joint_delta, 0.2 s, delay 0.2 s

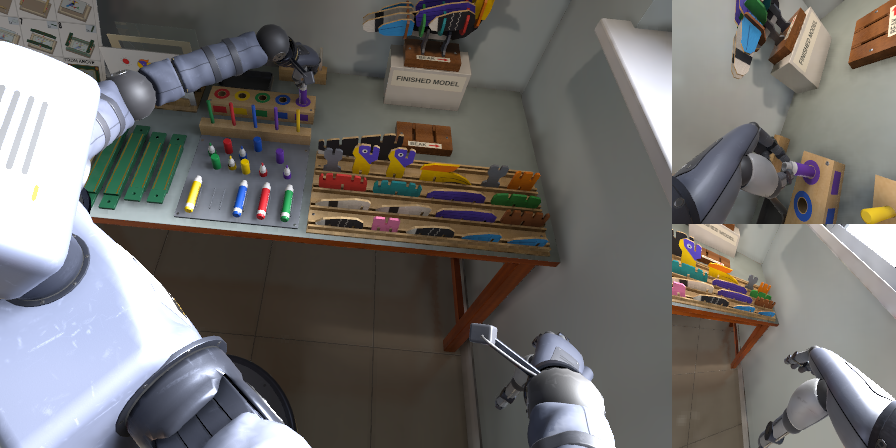R joints 2 127 -25 123 86 -20 39, 434 -428 995, 0 0 -100, 100 0 0, 96, tips 15 -12 123, 21 106 124, 4 106 125, -13 107 122, -28 104 102. L joints 62 36 -54 61 37 -59 17, 738 363 890, 8 23 -97, -100 2 -8, 0, tips 13 -37 124, 16 -60 126, 7 -45 63, -10 -43 56, -22 -41 51. Torso joints 673. Base. Camera 79 -320 1649, 44 34 -83, 69 -72 6

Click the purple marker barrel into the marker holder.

R502501499501503500498500 L509498501496508483490501t500502500i500498500m500500500r500500500l500500500 B500500500
